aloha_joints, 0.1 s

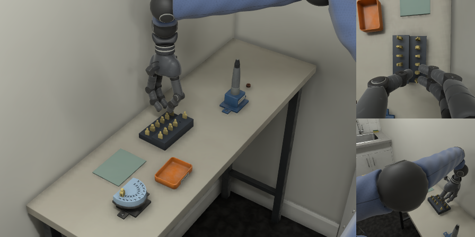R joints 114 19 -123 74 -72 39 135, 899 -113 77, -14 12 -98, 98 15 -12, 11, tips 0 -18 177, 15 16 178, -15 16 178. Torso joints 572. Base. Camera -181 795 1126, 59 -52 -62, -67 -75 0
[1.989, 0.326, -2.141, 1.292, -1.249, 0.672, 2.363, 0.07, 0.000, -0.018, 0.177, 0.015, 0.016, 0.178, -0.015, 0.016, 0.178, 0.572, 0.000, 0.000, 0.000]

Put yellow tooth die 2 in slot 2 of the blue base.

[1.990, 0.333, -2.135, 1.305, -1.242, 0.658, 2.373, 0.07, 0.000, -0.018, 0.177, 0.015, 0.016, 0.178, -0.015, 0.016, 0.178, 0.572, 0.000, 0.000, 0.000]
